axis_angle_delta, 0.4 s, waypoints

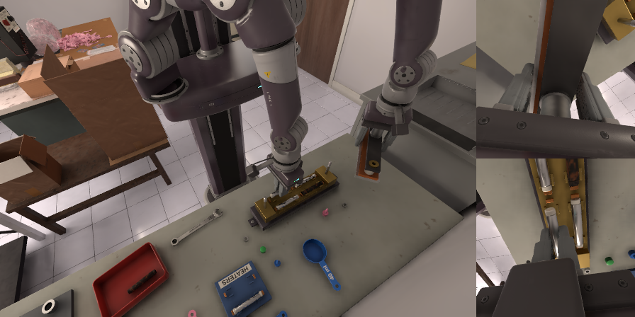R 374 -8 895, -1 0 -100, 100 0 -1, 11. L 416 267 965, -1 0 -100, -80 -60 0, 56. Base. Camera 632 -238 1436, -60 25 -76, 48 87 -9

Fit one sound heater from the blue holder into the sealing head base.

right position: -0.1 0.0 -0.3; rotation: 0.35 -0.91 -0.22 0.2; gripper: 0.0
left position: -0.1 0.0 0.4; gripper: 4.5
base: 0.0 0.0 0.0
